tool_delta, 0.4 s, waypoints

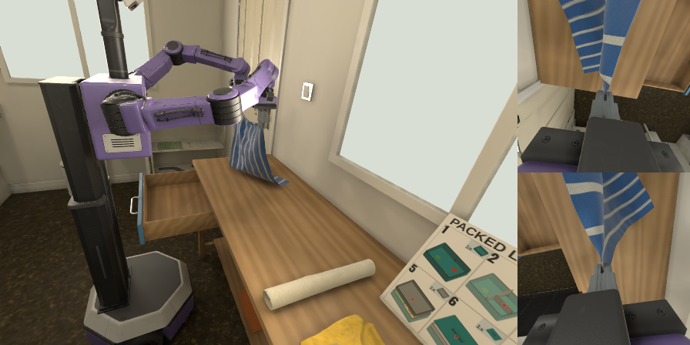R 33 241 980, 0 100 1, 92 0 39, 3. L -85 241 1254, 0 100 0, -92 0 -40, 3. Base. Camera 1357, 4 43 90, 100 -9 0

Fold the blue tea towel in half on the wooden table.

R477529403500499500498 L518471404500500500497 B500500500
